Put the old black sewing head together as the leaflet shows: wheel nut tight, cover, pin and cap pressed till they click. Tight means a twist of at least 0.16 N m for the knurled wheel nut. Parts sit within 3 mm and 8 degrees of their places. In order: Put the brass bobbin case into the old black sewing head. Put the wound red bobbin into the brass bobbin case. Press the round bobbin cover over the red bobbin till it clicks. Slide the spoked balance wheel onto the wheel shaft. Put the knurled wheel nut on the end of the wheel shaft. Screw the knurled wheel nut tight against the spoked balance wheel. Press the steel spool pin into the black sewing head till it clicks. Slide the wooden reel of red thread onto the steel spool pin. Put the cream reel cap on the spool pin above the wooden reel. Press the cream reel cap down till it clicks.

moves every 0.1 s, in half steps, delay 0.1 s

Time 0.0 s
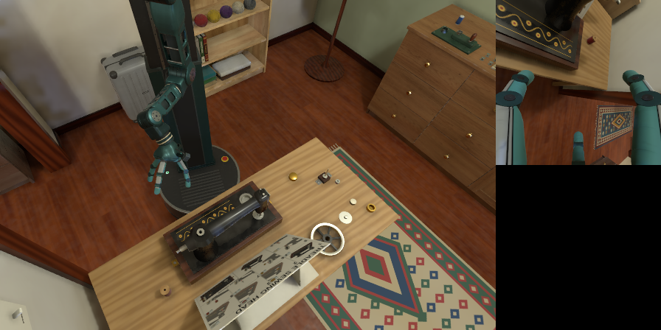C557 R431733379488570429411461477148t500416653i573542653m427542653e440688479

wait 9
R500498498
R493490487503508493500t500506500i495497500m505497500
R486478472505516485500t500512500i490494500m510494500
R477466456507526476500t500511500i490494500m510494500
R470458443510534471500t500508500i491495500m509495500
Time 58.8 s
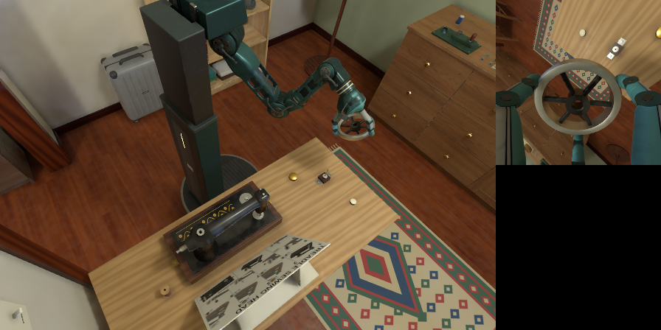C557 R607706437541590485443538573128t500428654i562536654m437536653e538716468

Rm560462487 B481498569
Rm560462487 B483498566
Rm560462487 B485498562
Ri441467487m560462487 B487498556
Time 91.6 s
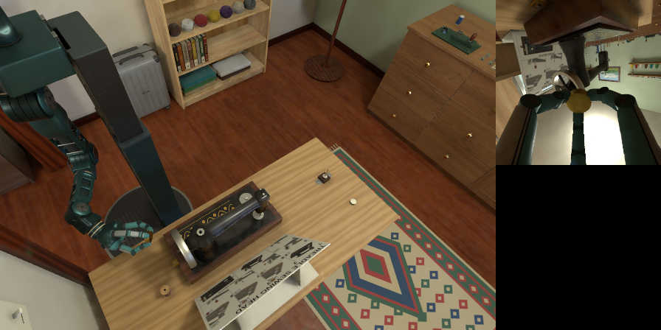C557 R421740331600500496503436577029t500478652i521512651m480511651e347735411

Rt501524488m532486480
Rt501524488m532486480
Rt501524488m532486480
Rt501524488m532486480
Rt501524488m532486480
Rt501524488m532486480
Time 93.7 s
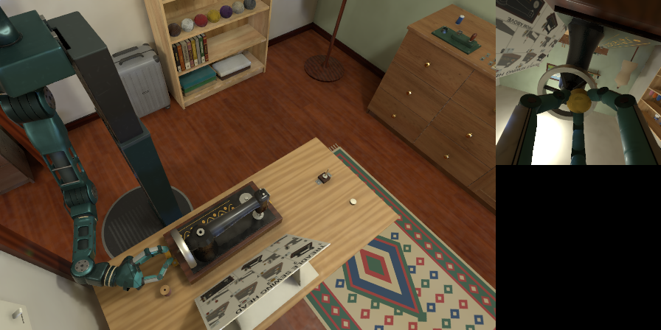C557 R442734314584500554447480583029t500478652i521512651m480511651e363727360

R516472478482490490500t501524488m532487480
R508486488t501524488m532487480
R502496498498500498500t501524488m532487480
Rt501524488m532487480
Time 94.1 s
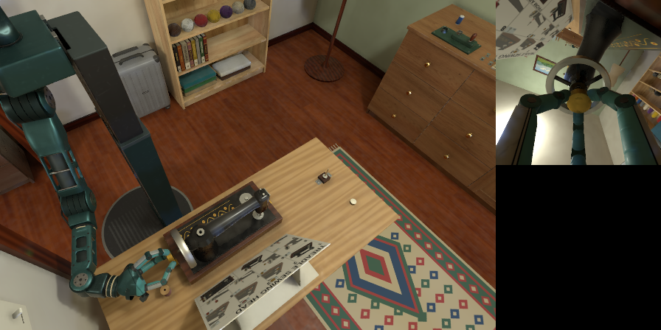C557 R444730311582500558443490581029t500478652i521512651m480511651e365723355

Rt501524488m532487480
R502498502500500500500t501523488m532487480
R512498508498500498500t501523488m532487480
R521498514t501523488m532487480
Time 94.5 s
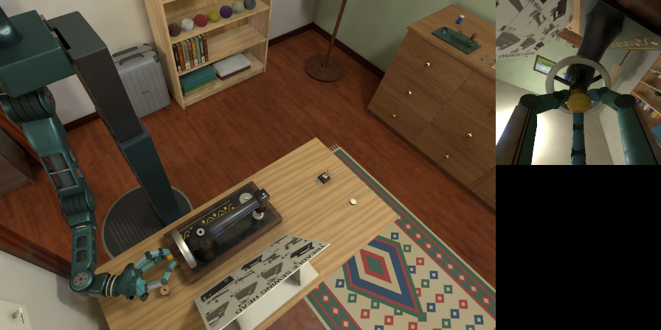C557 R445730312582500558443491581029t500478651i521512651m480511651e365723355

R519498514t501524488m532487480
R515498511t501523488m532487480
R512500508500500498500t501523488m532487480
R510500508509500506500t501523488m532487480
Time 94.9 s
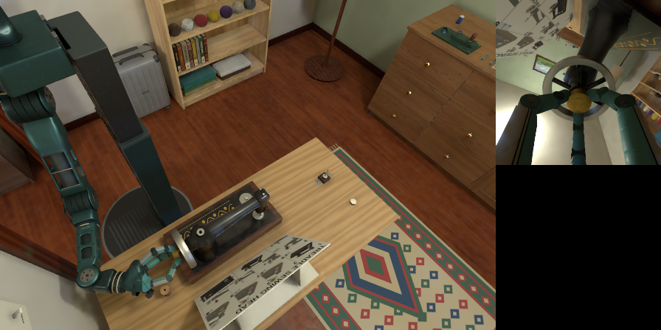C557 R448730314582500558442491581029t500478651i521512651m480511651e367724357

R505500505538498527500t501523488m532487480
R503500504565498546500t501523488i469482479m532487480
R503500504577500556500t501524488i468481478m532487480
R503500504580500559500t501523488i469482479m532487480
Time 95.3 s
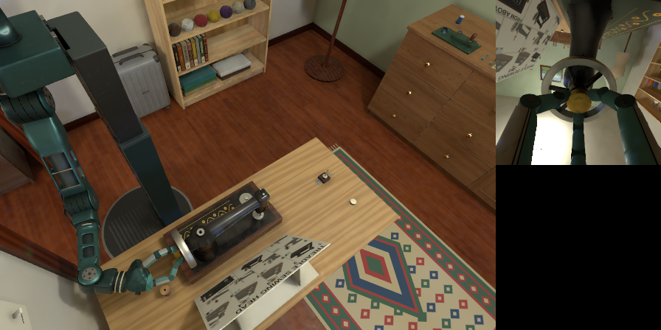C557 R449730315582499558450448569029t500478651i521512651m480511651e368723355

R503500504582500561500t501523488m532487480
R503500504582498561500t501523488m532487480
R503500504581498559500t501523488i468481478m532487480
R503498504581498559500t501523488m532487480
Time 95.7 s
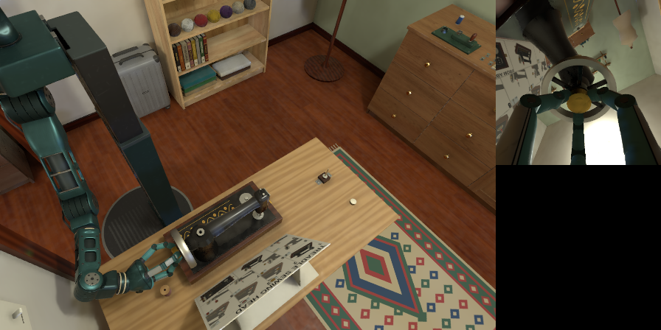C557 R449730315582499558481405525029t500478651i521512651m480511651e372716346

R503498504580498559500t501523488i469482479m532487480
R502498502574498554500t501523488m532487480
R502498502558498543500t501523488m532487480
R503496504543498532500t501523488m531487481
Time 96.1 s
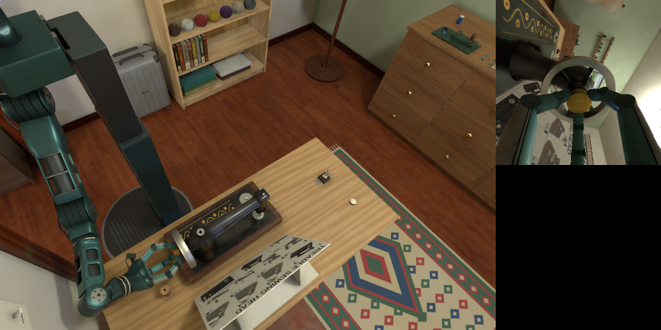C557 R449730315582499558517405475029t500478651i521512651m480511651e378704337

R502496502536500527500t501523488m531487481
R504498501536500525500t501523488i468481478m531487481
R502496502526498519500t501523488m531487481
R502496502514498509500t501523488i469482479m531487481
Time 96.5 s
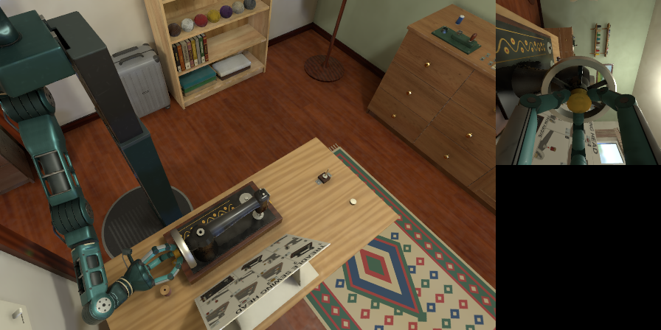C557 R449730315582500558532418454029t500478651i520512651m480511651e382693330

Rt501523488i468481478m532487481
Rt501523488i469482479m531487481
Rt501523488m531487481
R500498502t500512495i483490492m517493492
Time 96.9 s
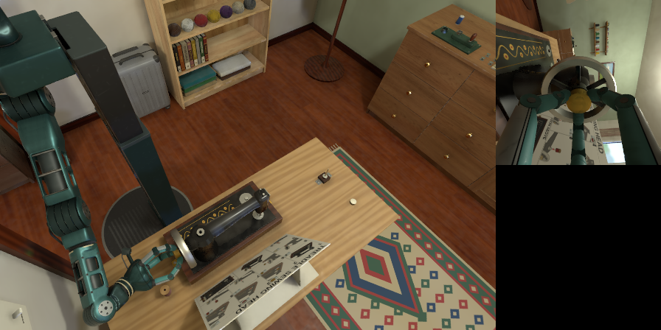C557 R449730315582500558534419452029t500478651i521512651m480511651e382690328

R496498499t500500499i499500500m501500500
R495500497493500495500t500499500i501500500m499500500
R496500499481500488500t500499500i501501500
R496500501464500475500t500499500i501501500m499501500
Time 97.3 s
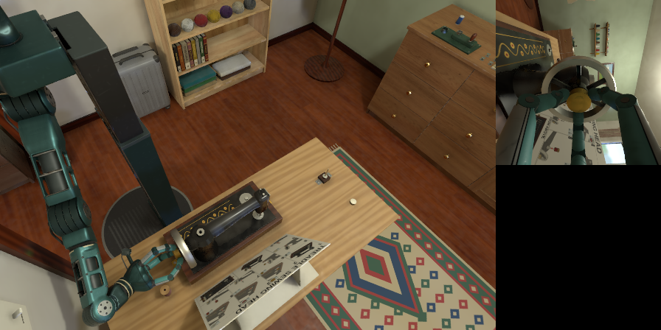C557 R448730314581500558531415457034t500475652i523513652m478513652e381695331

R496500501445500460500t500498500m498501500
R498500500433500451500t500494500i504502499m495503500
R498500500423500442500i505503499
R500498500416500438500t500496500i504502500
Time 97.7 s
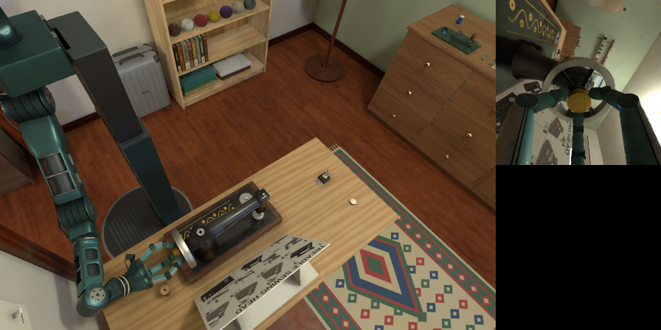C557 R448730315581500558499400501044t500470652i526515652m474515652e375711341

R500498500413502436500
R500500500411502437500i500500501
R498500500411500437500
R498500500411500435500
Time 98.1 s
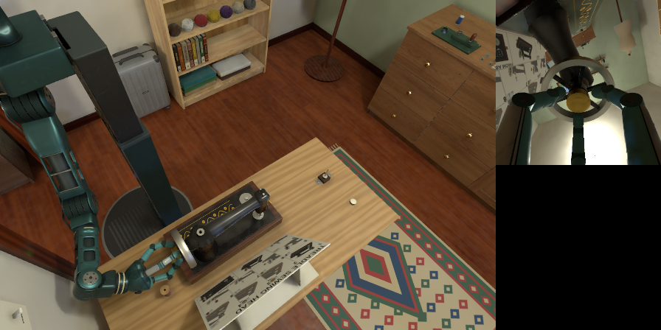C557 R448730315581500559458430558047t500469652i528516653m473516652e369721352

R500502500413500436500
R500502500419502441500
R500502498447502462500
R500502500478502484500
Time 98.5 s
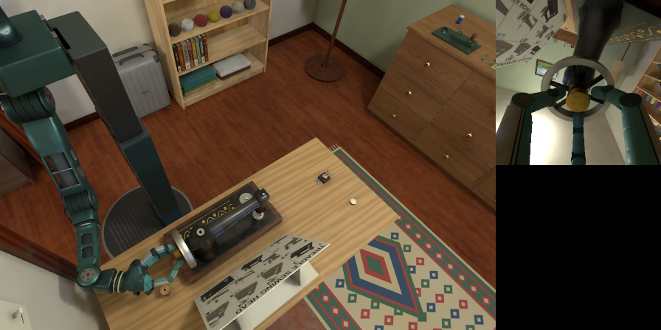C557 R448730314581500558442489581047t500469652i528516653m473516652e366724356

hold
R500500502
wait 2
Rt500504501i495497500m503498501
hold
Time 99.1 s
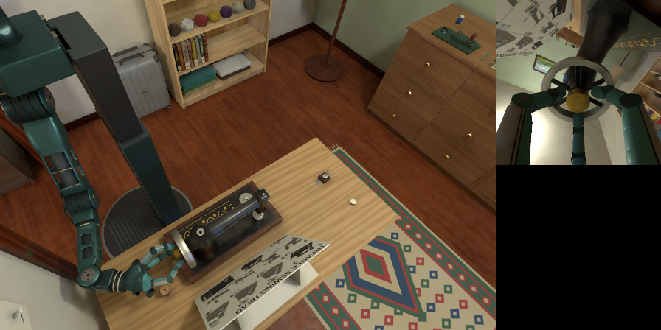C557 R448730314582500558442491581045t500469652i527515653m473516652e366724357

R500500500502500502500t500505500i495497500m504498500
R500500500505500503500t500505500i496498500m505497500
R500500500514500509500t500510496i489493495m512493495
R500500500526500519500t500519492i477487488m523487488
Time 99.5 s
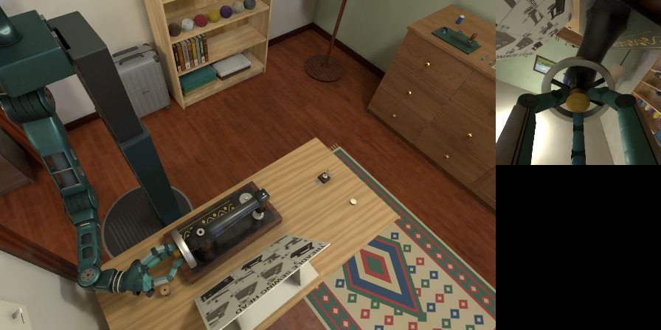C557 R448730314582500558443486581033t500475653i521512652m478513653e366724357

R498500502550498537500t500519491i477486486m524486486
R498498500574498554500t500516493i480489489m521488489
R498498498589500563500t500514494i483490491m519489491
R498498498589500565500t500513494i484491492m517490491
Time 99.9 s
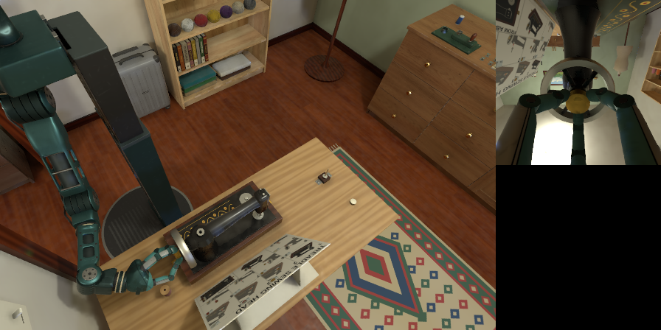C557 R448730315581499558456434561030t500477652i519511651m479512652e369721353

R498498498589500563500i485491492
R497500496589500565500t500512495m516490492
R497500496589500565500
R497500496586498562500m517490491
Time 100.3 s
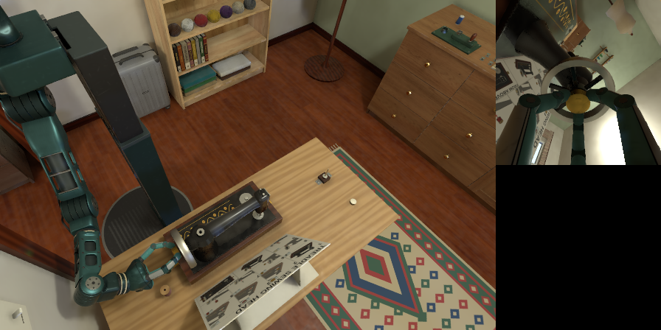C557 R448730315582500558496400505031t500477652i520511652m479512652e374712343

R497500496567498549500
R497500496548500535500
R497500496536500527500
R497502496535500523500
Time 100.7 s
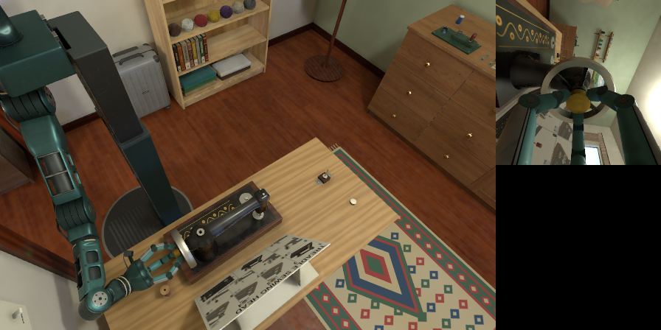C557 R448730315582500558524409467031t500477652i520512652m479512652e379702335

R497502496533500524500t500513494i483490491
R497502496524500518500
hold
Rm518489490
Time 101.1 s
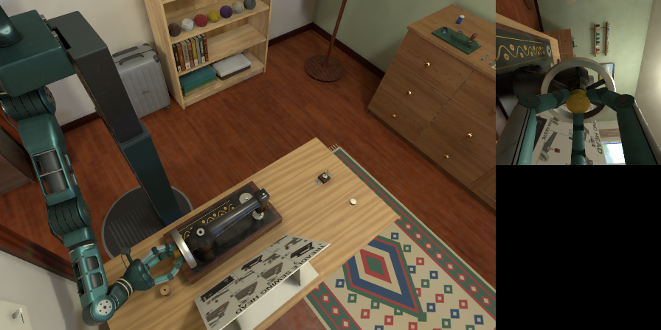C557 R448730315581500558534419452031t500477651i520512652m479512652e382690328

hold
Rt500512495i484491492m516490492
Rt500505498i493496497m507496497
R497502496498500498500t500499500i501500500m499500500
R497502496488500492500t500499500
R498502498478500482500t500499500i501501500m499501500
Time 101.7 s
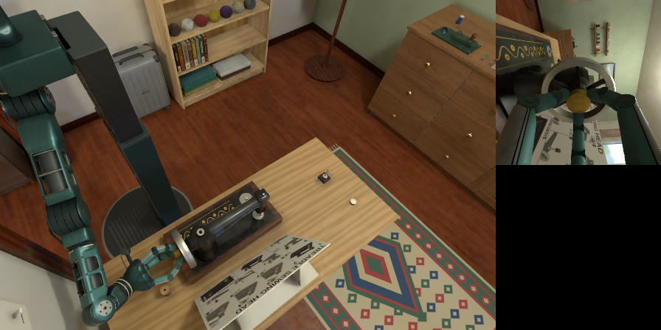C557 R448730315581501558533417455035t500475652i522513652m477513652e381693329

R498502500459502468500t500498500i501500500m498501500
R500500500442500455500t500496500i503502500m496502500
R498500502428500447500t500495500i504502499m496502500
R500498500419500441500i504502499
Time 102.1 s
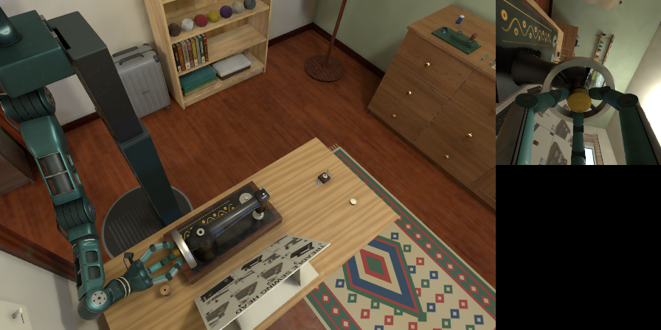C557 R448730314581500558507401491042t500471652i525515652m474515652e376708339

R500500500413500436500t500498500i502501500
R500498500413500434500t500499500
R498500502413502436500
R498500502411502435500
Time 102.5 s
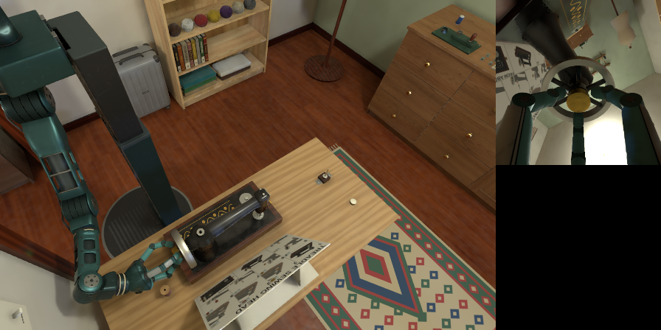C557 R448730315581500559464421550046t500469652i527516652m473516652e370719350

R500502500411500437500
R500502500413500436500
R500502498426502446500
R500502498457504468500
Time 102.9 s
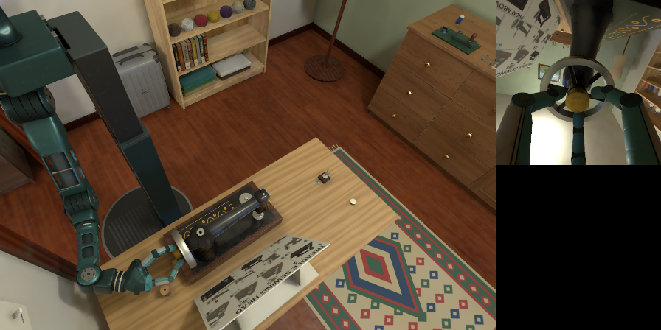C557 R448730315581500558442483580046t500469652i527516652m473516652e367724356

hold
R500502502498500498500
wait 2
Rt500503500i497498500m503498500
R498498500502498502500t500504500m504498500
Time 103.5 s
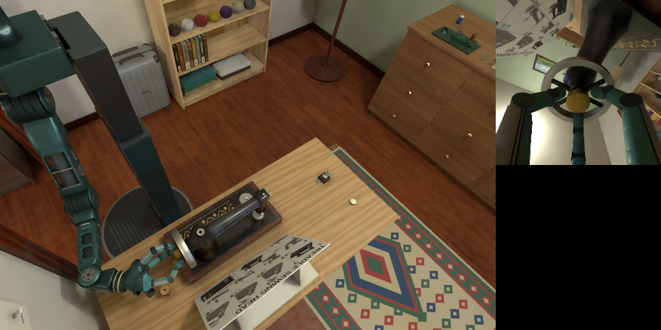C557 R448730315582500558443492581046t500469652i527516652m473516652e366724357

Ri496498500
R500500500505500503500t500504500i496498500m504498500
R500502500514500509500t500504500i496498500
R500500502526500519500t500510496i487493494m514492494
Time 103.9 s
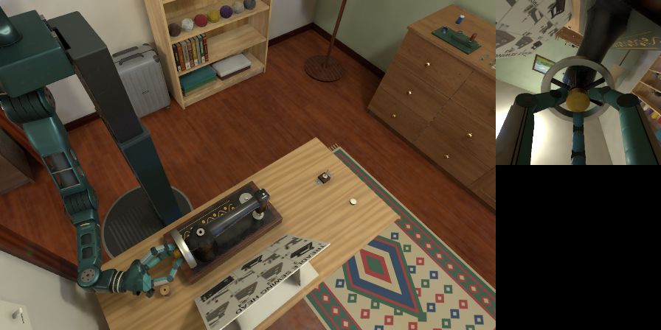C557 R448730314581500558442488581036t500474652i523513652m477513652e367724356

R500500502550500537500t500521490i474485485m528484484
R500500500574500554500t500523488i473484482m529483481
R498500498587500564500i475485484m528484483
R497500496589500565500t500523488i473485483m529483481
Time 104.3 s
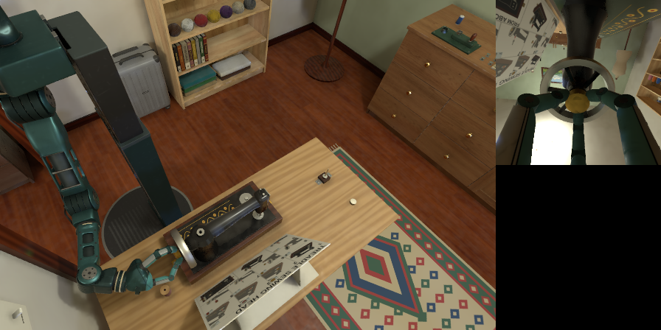C557 R448730315581499558452442566030t500476651i519511651m479512651e368721353

R497502496589500565500t500525486i471483480m531482478
R497502496589500565500t500526486i470483479m532481477
R497502496589498565500
R497502496584498562500
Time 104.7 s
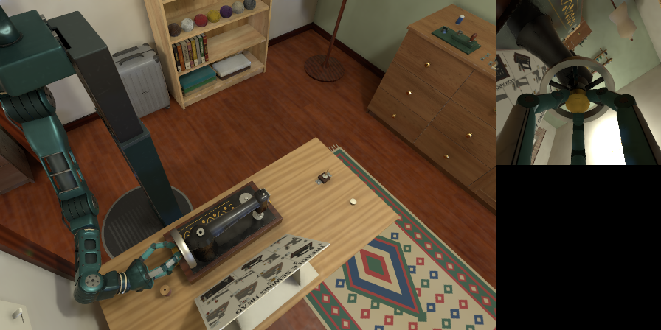C557 R449730315582499558490401513030t500476651i519511651m480512651e374712343

R495502497568498551500m532481477
R495502497548498537500
R495502497539500529500
R495504497536500525500
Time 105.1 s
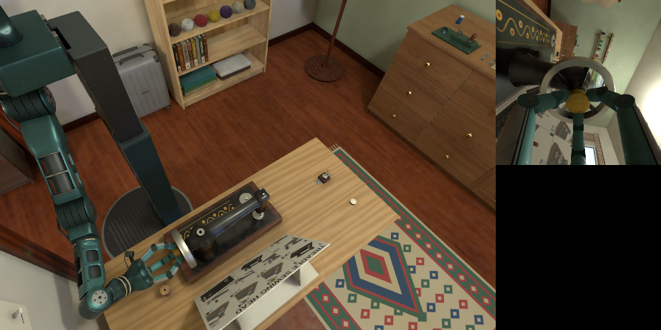C557 R449730315582500558521407469030t500476651i519511651m480512651e379701334

R495504497533498524500
R493502497522498518500
hold
hold
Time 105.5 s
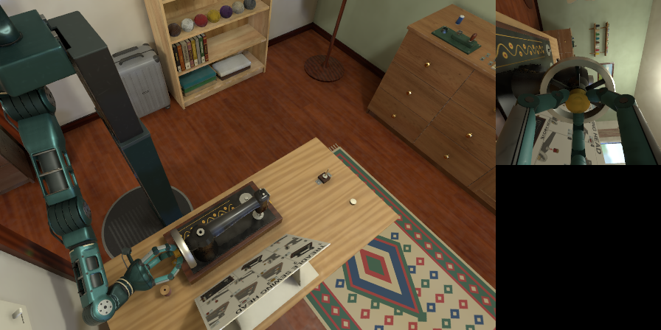C557 R449730315581500558534419452030t500476651i519511651m480512651e382691329

R494504499t500522489i474485484m527484483
R496504499497500496500t500509496i489494495m511493495
R495504497488500490500t500499500i500500501m500500501
R496504499474500481500t500499500i501500500m499500500
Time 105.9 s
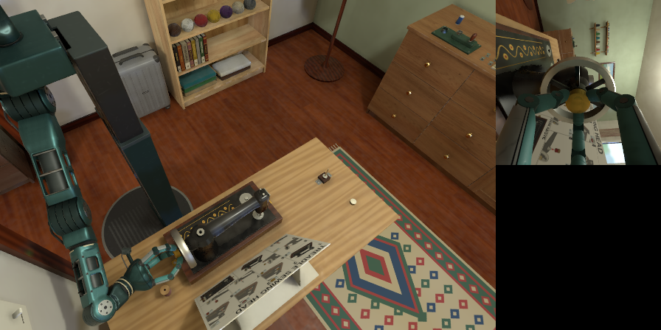C557 R449730315581500558533418453031t500476651i520512651m479512651e381694330

R496502499454500467500t500499500i500500499m499501500
R498500500437500454500t500498500i500500499m499501499
R498500500425500444500t500497500i500500499m498501499
R498500502416500440500i500500499
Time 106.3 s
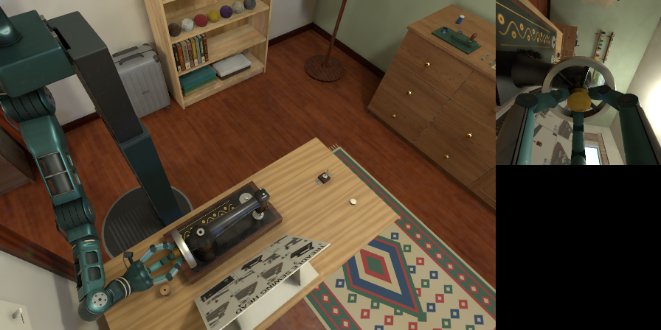C557 R448730314581500558510402486037t500473651i524514652m477513651e376709340

R498500502411500437500t500499500
R500498502411500435500
R500498500413500434500
R500500500413500434500i501500500
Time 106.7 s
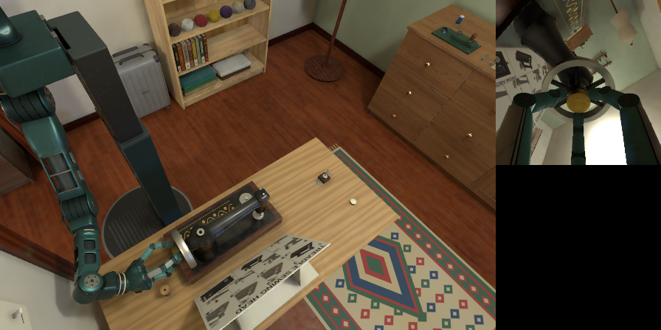C557 R448730315581500558467418546039t500471651i524514651m476514651e370720351

R498502500413500436500t500499501i503501501m498501501
R498502500414502438500t500498501i503502501
R500502500431502451500t500497501i503502501m497502501
R502502500462502473500
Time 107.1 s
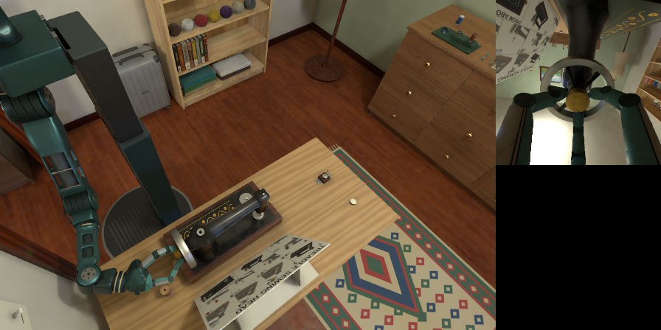C557 R448730315581500558443479579043t500470652i526515652m474515652e367724356

hold
R500502500500500498500
R498500500
hold
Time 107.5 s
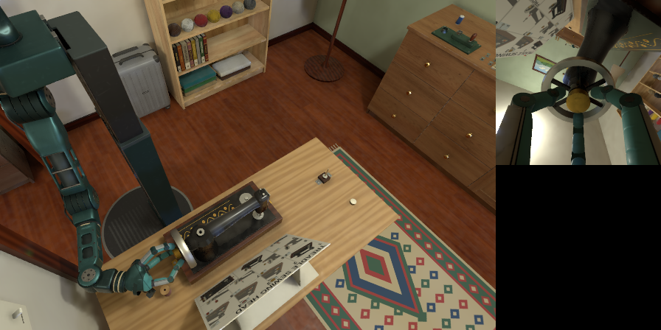C557 R448730314582500558442492581046t500468652i527516652m473516652e367724356

Rt500505500i497498500m503498500
hold
R500500502502500502500t500505500i497498500m503498500
Rt500504500i497498500m503498500
